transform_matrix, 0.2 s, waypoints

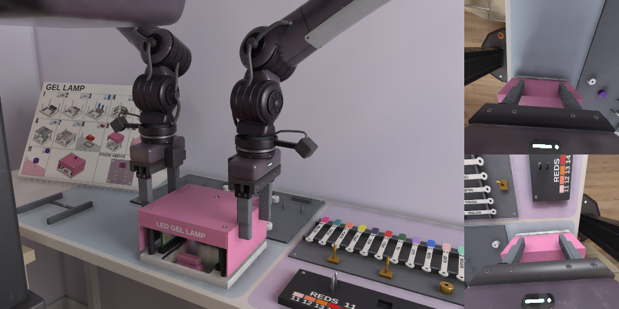R 308 -106 83, 1 -1 -100, -99 -10 -1, 70. L 287 93 83, 1 1 -100, 99 10 1, 70. Base. Camera -236 -415 375, 81 53 -27, 55 -83 1
right matrix: 0.103 -0.995 0.008 0.308 -0.995 -0.104 -0.012 -0.106 0.012 -0.007 -1.000 0.083; gripper: 0.070
left matrix: -0.104 0.995 0.010 0.287 0.995 0.104 0.007 0.093 0.006 0.010 -1.000 0.083; gripper: 0.070
base: 0.000 0.000 0.000

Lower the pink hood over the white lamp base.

right matrix: 0.100 -0.995 0.006 0.307 -0.995 -0.100 -0.001 -0.103 0.002 -0.006 -1.000 0.077
left matrix: -0.108 0.994 0.014 0.287 0.994 0.108 -0.004 0.089 -0.006 0.013 -1.000 0.077
